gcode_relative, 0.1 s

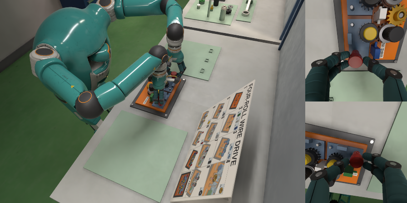R 503 -85 72, 0 0 -100, 26 -97 0, 27, tips 0 -23 146, 12 22 146, -12 22 147. L 502 90 66, -1 1 -100, -100 5 1, 27, tips 0 23 146, 12 -21 147, -12 -22 146. Base. Camera 768 -661 786, -31 57 -76, 91 41 -6

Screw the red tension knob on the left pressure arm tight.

T1 G91 G1 X0.0 Y0.0 Z0.0 A0.0 B0.0 C11.8 S32.8
T2 G91 G1 X0.0 Y-0.4 Z-0.2 A-0.1 B-0.2 C11.9 S31.4
T2 M100 (index) 0.0 -1.3 0.0
